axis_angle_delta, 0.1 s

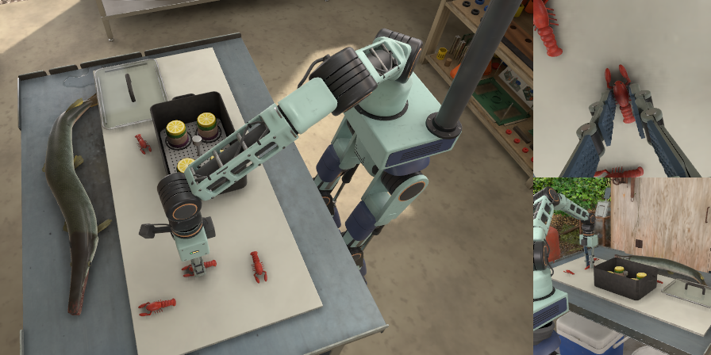R 606 245 38, 0 0 -100, 0 -100 0, 22. Base. Camera 609 697 957, -21 -56 -81, -94 33 1

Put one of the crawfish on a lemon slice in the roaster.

position: -0.1 -1.1 2.9; rotation: 0.65 -0.29 -0.70 0.4; gripper: 2.1
base: 0.0 0.0 0.0
